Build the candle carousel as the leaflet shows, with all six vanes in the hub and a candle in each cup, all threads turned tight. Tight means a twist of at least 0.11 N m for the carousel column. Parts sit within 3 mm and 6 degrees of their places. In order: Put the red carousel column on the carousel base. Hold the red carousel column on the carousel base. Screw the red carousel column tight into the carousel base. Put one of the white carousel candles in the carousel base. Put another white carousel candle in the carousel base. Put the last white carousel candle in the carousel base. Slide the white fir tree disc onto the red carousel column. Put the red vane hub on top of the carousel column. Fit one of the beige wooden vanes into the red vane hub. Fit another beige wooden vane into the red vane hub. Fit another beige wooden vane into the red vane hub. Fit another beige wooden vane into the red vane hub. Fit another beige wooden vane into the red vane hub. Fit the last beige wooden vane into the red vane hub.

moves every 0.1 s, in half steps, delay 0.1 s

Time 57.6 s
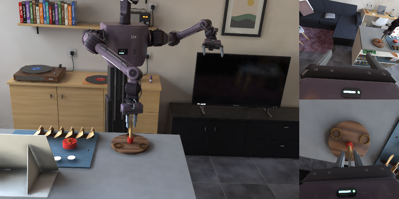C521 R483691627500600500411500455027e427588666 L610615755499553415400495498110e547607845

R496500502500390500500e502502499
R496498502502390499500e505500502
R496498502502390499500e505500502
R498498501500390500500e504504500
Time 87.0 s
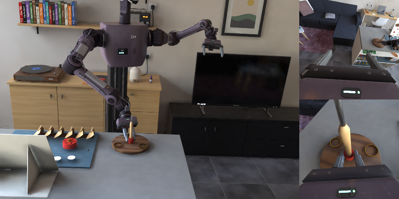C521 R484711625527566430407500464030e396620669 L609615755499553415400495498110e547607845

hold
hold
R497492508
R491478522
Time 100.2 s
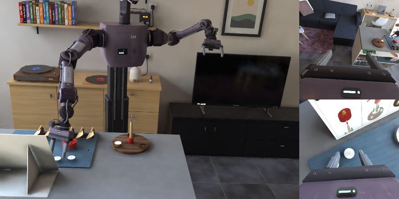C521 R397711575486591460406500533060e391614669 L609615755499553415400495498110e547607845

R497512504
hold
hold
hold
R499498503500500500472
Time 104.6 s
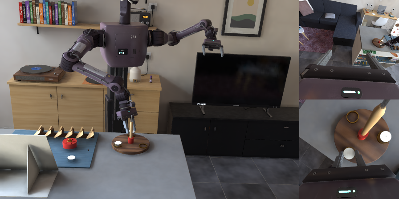C521 R483709646528591468424500435036e393616669 L609615755499553415400495498110e547607845

R498510501
R498508501
hold
hold
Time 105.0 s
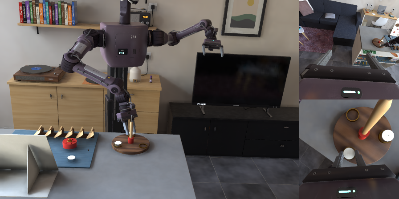C521 R483711646528591468424501435036e394617669 L609615755499553415400495498110e547607845

R496498502500500500523
hold
hold
hold
hold
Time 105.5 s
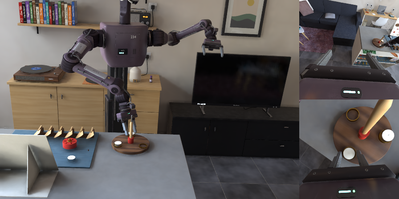C521 R483711646528591468424500435055e394617669 L609615755499553415400495498110e547607845

hold
hold
R497484499
R496460500
R481452485500506500500
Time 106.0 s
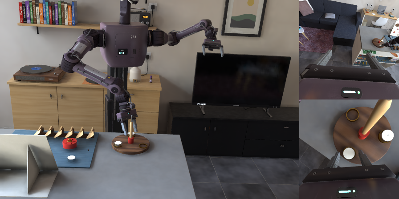C521 R483710646528591468424500435059e393617669 L609615755499553415400495498110e547607845

R458460463502514499500
R436474440502522499500
R419486424503530501500
R412494414503534501500
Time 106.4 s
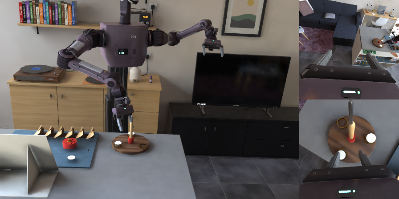C521 R475702638525591466418501443059e387612669 L610615755499553415400495498110e547607845

R410496415503532501500e472482507
R411496416503532501500
R413494416502534499500
R408498416503534501500
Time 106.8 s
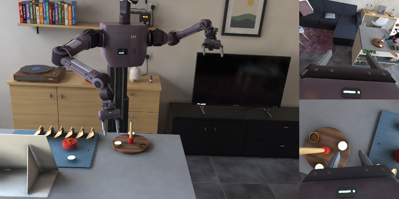C521 R455701619515592463406501465059e380609671 L609615755499553415400495498110e547607845

R408500416503534501500
R409502417501534502500
R411506416501534502500
R414510419501532502500
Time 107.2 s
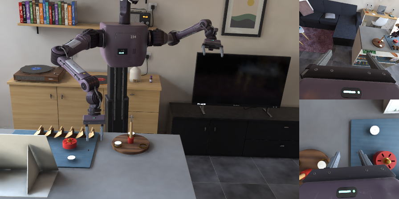C521 R435701600505593463400501491059e379609671 L609615755499553415400495498110e547607845

R416514423503530501500
R428512435501526502500
R445510451501522502500
R466506472500514500500
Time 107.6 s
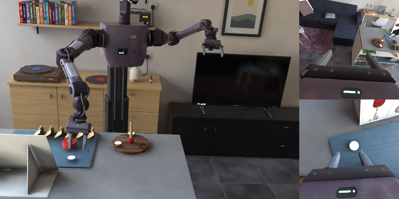C521 R418704582495593465401500514059e388611669 L609615755499553415400495498110e547607845

R487500491
R496498500498500501500
hold
hold
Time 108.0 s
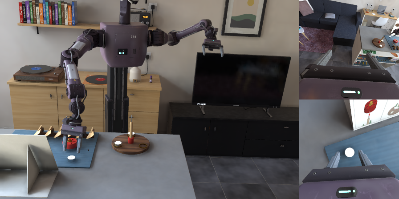C521 R413705578493593465402500520059e393613668 L609615755499553415400495498110e547607845

R499510503
R496528502
R496538502
R497538504
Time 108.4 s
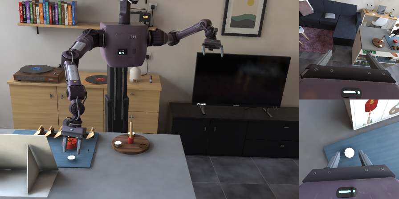C521 R413708578493593465402500520059e395614668 L609615755499553415400495498110e547607845

R499524503
R497508504
hold
hold
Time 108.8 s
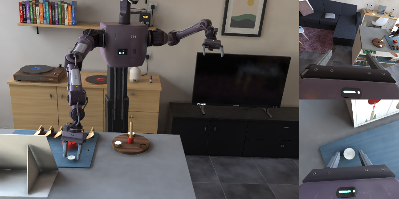C521 R413713578493593465402500520059e398617668 L609615755499553415400495498110e547607845

R496500502500500500472
hold
R499498503
hold
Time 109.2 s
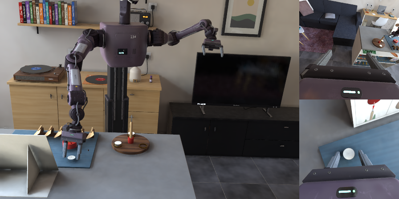C521 R413714578493593465402500520059e399618668 L609615755499553415400495498110e547607845

hold
hold
hold
hold
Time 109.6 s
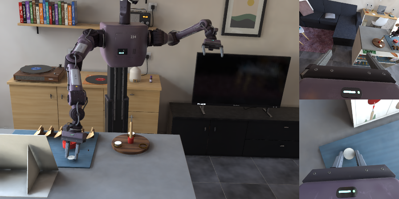C521 R413713578493593465402500520037e398617668 L609615755499553415400495498110e547607845

R499498503500500500494
R503482505
R508458507
R533444517
R568448534500498500500
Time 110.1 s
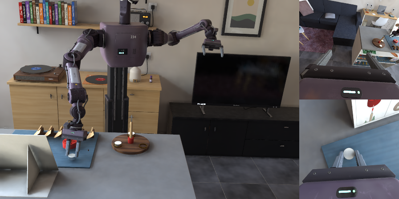C521 R414709579492593465402500520036e395615668 L609615755499553415400495498110e547607845

R590452543500496500500
R598454546500494500500e515476490
R602456542
R604462536502496499500
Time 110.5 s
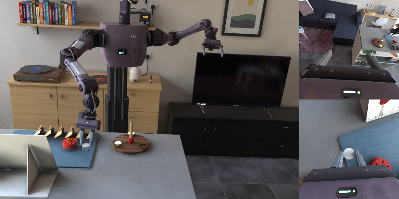C521 R433698587494593464402500517036e393609667 L609615755499553415400495498110e547607845

R607468533502494499500
R609474527
R612480521500496500500
R613486514500496500500
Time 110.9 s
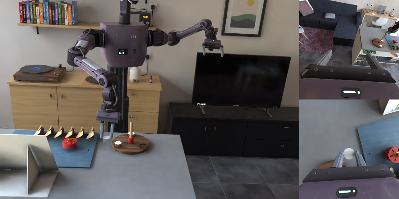C521 R457691594495593465401500514036e405607665 L609615755499553415400495498110e547607845

R614492511500496500500
R614500511500494500500
R607514524
R598530542497496499500
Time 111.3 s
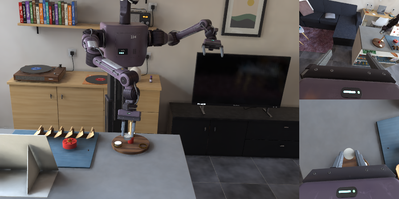C521 R483690597496594465401499511036e431607668 L610615755499553415400495498110e547607845

R572544561497496499500
R538558575
R510558571499498498500
R496548560
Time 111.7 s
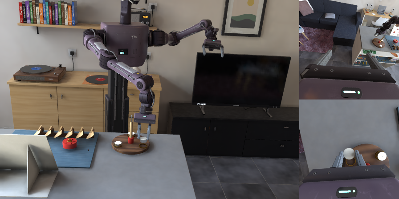C521 R500700609496593464400499509036e443613674 L610615755499553415400494498110e547607845

R494528538
R497510517
hold
hold
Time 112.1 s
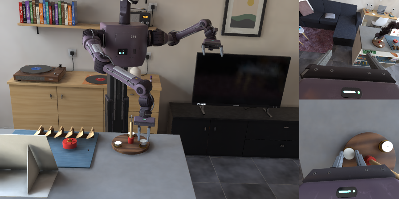C521 R500707617497593464400500508036e438617673 L609615755499553415400495498110e547607845

hold
hold
hold
R494496501
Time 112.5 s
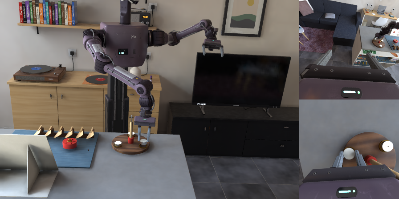C521 R500707617497593464400500508036e438617673 L610615755499553415400495498110e547607845

hold
hold
hold
R496502502
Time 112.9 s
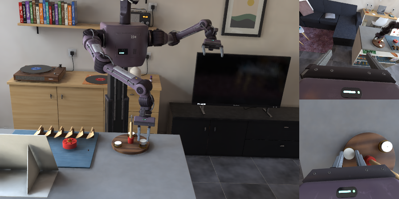C521 R500707617497593464400500508036e438617673 L609615755499553415400495498110e547607845

R496506502
R496510502
R496510502
R498508501
